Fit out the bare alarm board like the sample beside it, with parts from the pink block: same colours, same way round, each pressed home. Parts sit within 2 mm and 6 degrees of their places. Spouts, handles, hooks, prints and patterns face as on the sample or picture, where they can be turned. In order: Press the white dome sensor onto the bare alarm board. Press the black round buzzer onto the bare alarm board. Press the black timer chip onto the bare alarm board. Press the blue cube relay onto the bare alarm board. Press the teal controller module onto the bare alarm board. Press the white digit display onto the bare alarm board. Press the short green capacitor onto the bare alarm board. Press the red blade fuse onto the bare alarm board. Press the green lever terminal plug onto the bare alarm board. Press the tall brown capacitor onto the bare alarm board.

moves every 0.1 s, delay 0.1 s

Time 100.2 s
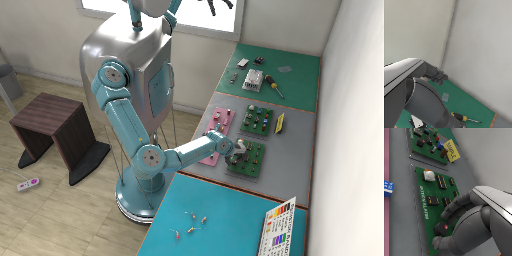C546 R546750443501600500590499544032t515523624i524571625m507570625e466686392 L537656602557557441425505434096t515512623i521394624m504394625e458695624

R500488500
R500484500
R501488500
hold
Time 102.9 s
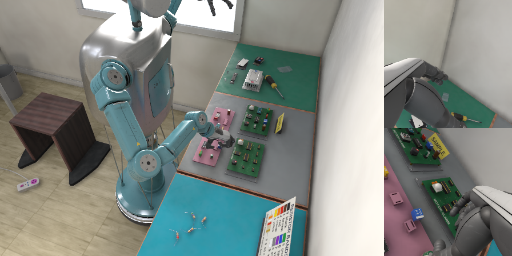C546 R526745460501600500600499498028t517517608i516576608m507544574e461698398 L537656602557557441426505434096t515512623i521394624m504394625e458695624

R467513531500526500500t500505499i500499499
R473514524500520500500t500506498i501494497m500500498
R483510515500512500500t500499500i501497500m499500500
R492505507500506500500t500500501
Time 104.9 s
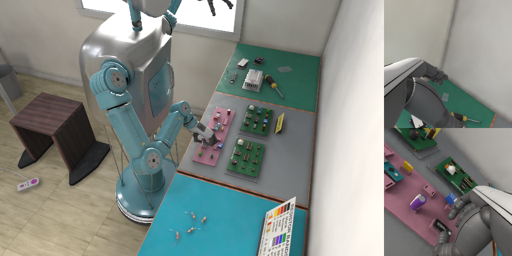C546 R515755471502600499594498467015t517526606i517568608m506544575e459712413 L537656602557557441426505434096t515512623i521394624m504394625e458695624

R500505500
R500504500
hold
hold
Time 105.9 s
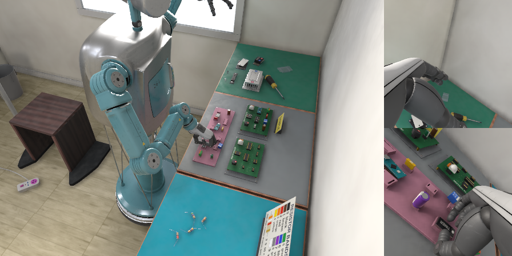C546 R515757471503600499595497468008t517530606i518563608m506544574e459711412 L537656602557557441425505434096t515512623i521394624m504394625e458695624

Rt501502500i501495500
Rt500503500i500495500
Rt500503500i500495500
Rt500500499i500498499m500500499
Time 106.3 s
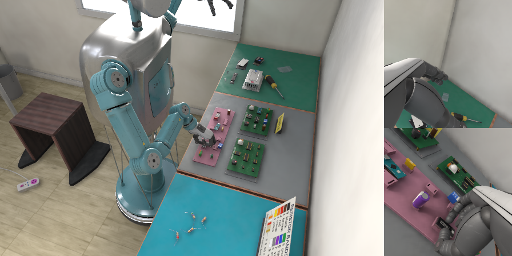C546 R515757471503600499595497468004t517532607i518559608m506544574e459711412 L537656602557557441425505434096t515512623i521394624m504394625e458695624

Rt501503497i501496497m500500497
Rt501506497i501495496
Rm500500497
Rt500505497m500500497
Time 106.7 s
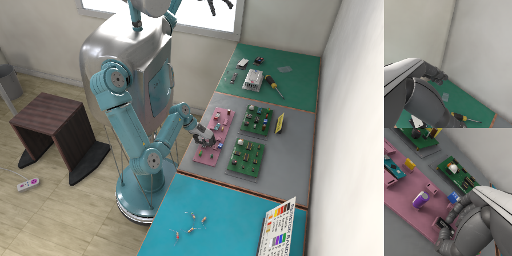C546 R515757471503600499595497468004t518532607i518559608m506544572e459711412 L537656602557557441425505434096t515512623i521394624m504394625e458695624

Rm500500497
Rm500500497
hold
Rm500500497
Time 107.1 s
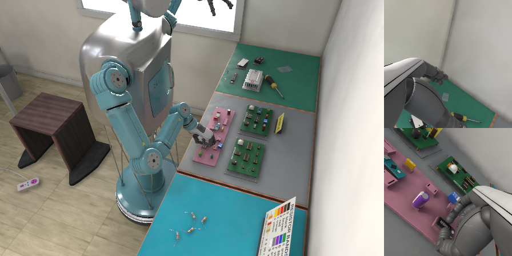C546 R515757471503600499595497468004t518532607i518559608m506544568e459711412 L537656603557557441426505434096t515512623i521394624m504394625e458695624

hold
R500499500m500500497
R500498500
R500494500m500501498
R500491500
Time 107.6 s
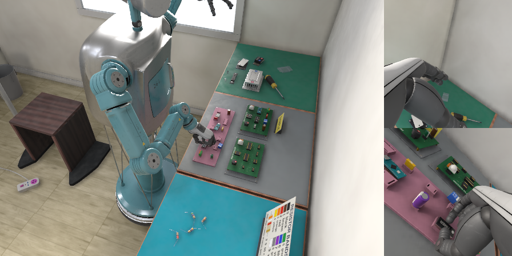C546 R515756471503600499595497468004t518532607i518559608m506544564e459711412 L537656602557557441426505434096t515512623i521394624m504394625e458695624

R501482500
R502473499
R509472496
R519478491e515488496
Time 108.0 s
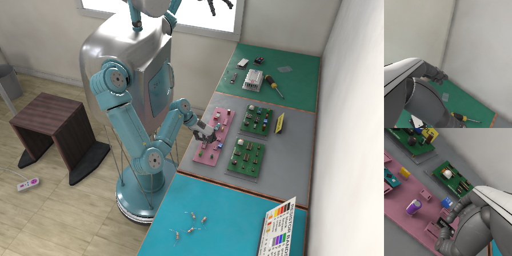C546 R515749471503600499595497468004t518532607i518559608m506545563e461710412 L537656602557557441425505434096t515512623i521394624m504394625e458695624

R532487485499500501500e516485494
R544495479e516485494
R552499477500499500500e516485495
R554500476e517485496
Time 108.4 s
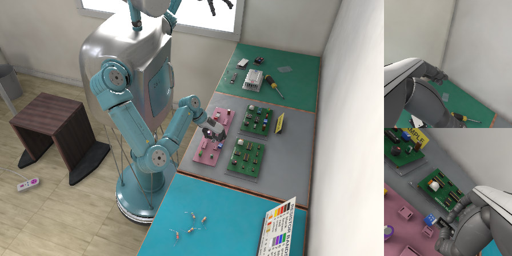C546 R527743465502600498595497468004t518532607i518559608m506545563e467705410 L537656602557557441426505434096t515512623i521394624m504394625e458695624

R554500475500499499500
R552500476
R544504480500499499500
R534509484
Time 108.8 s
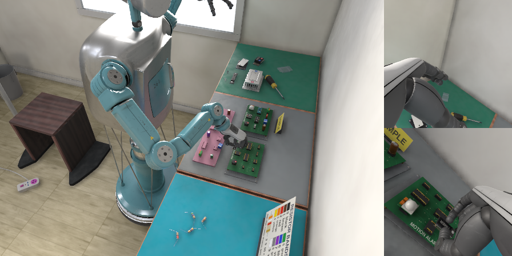C546 R552743454502600498595497469004t518532607i518559608m506545563e476698411 L537656602557557441426505433096t515512623i521394624m504394625e458695624

R520516491499499499500
R508520496
R501518499
R500511500
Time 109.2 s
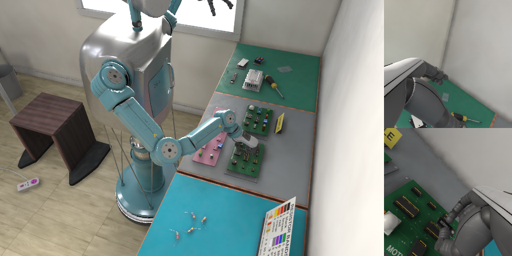C546 R560750451503600498595497470004t518532607i518559608m506545563e477699413 L537656603557557441426505434096t515512623i521394624m504394625e458695624

R500505500
R500502500
hold
hold
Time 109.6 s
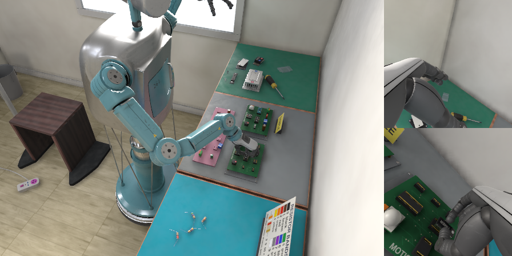C546 R560752451503600498595496470004t518532607i518559608m506545563e477700414 L537656602557557441425505434096t515512623i521394624m504394625e458695624

R500501500501499500500t499505497i502492496m500500499
R500502501
R500503500501498499500
R500503501501499499500e499498497
R500504500
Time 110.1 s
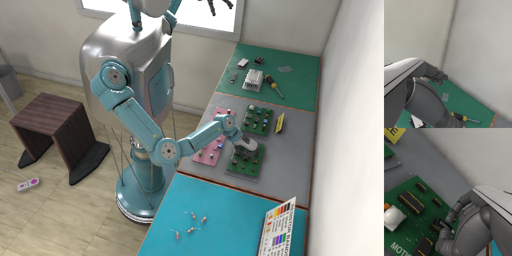C546 R560753451504600499596496472004t517533607i519559608m506545562e476700413 L537656603557557441425505434096t515512623i521394624m504394625e458695624

R499504501
R499505501
hold
hold
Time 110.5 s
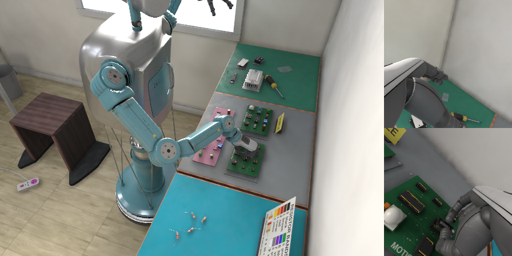C546 R560753451504600499596496471004t517533606i519559608m506545562e476700413 L537656603557557441425505434096t515512623i521394624m504394625e458695624

R499504500
R499501500
R500499500
R500498500500502501500
R500497501500505500500
R500498501500506500500
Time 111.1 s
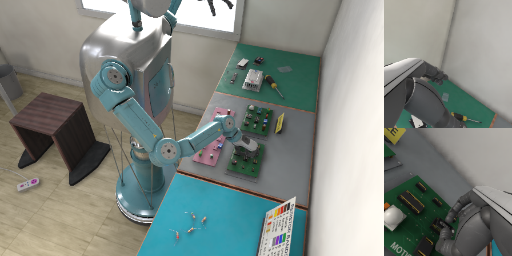C546 R560753451503600499595497470004t517533607i519559608m506545562e477700414 L537656602557557441426505433096t515512623i521394624m504394625e458695624

R500501501500504500500
R500504500
R499505500
R499505500
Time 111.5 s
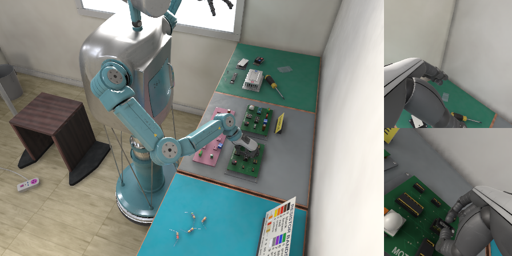C546 R560753451504600499594496465004t517533607i519559608m506545562e477700415 L537656603557557441426505434096t515512623i521394624m504394625e458695624

hold
hold
Rt501506497i501490494m500500501
Rt502513493i502485490
